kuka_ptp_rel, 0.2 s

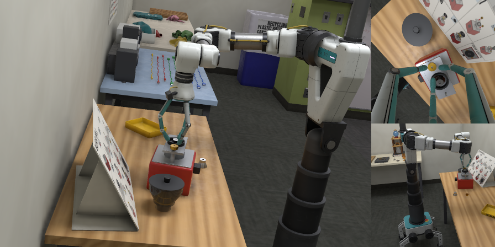R joints 83 28 -87 108 83 -91 154, 537 -25 195, -1 0 -100, 28 -96 0, 36, tips 0 -25 199, 21 12 199, -21 12 199. Torso joints 405. Base. Camera 923 1397 772, -26 -91 -33, -96 23 14

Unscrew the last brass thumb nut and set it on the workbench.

PTP_REL {A1 0.03, A2 -0.18, A3 -0.12, A4 -0.11, A5 -0.01, A6 0.10, A7 0.09}
GRIP(36.1)
